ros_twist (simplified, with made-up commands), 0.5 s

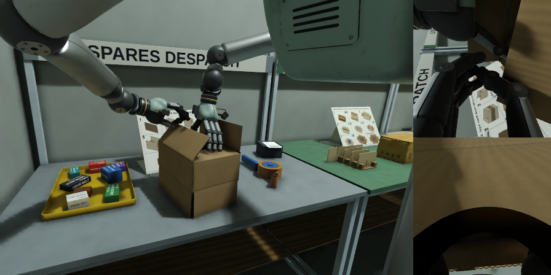R 532 -23 1020, -5 22 -97, -100 -2 5, 126, tips 0 -82 141, 23 83 142, 0 81 142, -23 81 142. L 618 5 1101, 2 -95 -30, 1 30 -95, 0, tips 0 -1 142, 23 -4 147, 0 -12 149, -23 -3 146. Base. Camera -122 407 1247, 79 -55 -25, -56 -83 3

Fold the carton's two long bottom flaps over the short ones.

right_twist: {linear: {x: 0.000, y: 0.000, z: 0.000}, angular: {x: 0.00, y: 0.00, z: 0.00}}
right_gripper: {position: 0.126}
right_thumb: {thumb_x: 0.000, thumb_y: -0.003, thumb_z: -0.001}
right_index: {index_x: 0.000, index_y: 0.000, index_z: 0.000}
right_middle: {middle_x: 0.000, middle_y: 0.000, middle_z: 0.000}
right_ring: {ring_x: 0.000, ring_y: 0.000, ring_z: 0.000}
left_twist: {linear: {x: 0.000, y: 0.000, z: 0.000}, angular: {x: 0.00, y: 0.00, z: 0.00}}
left_gripper: {position: 0.000}
left_thumb: {thumb_x: 0.000, thumb_y: -0.026, thumb_z: -0.013}
left_index: {index_x: 0.000, index_y: 0.015, index_z: -0.007}
left_middle: {middle_x: 0.000, middle_y: 0.018, middle_z: -0.007}
left_ring: {ring_x: 0.000, ring_y: 0.015, ring_z: -0.007}
cmd_vel: {linear: {x: 0.000, y: 0.000}, angular: {z: 0.000}}
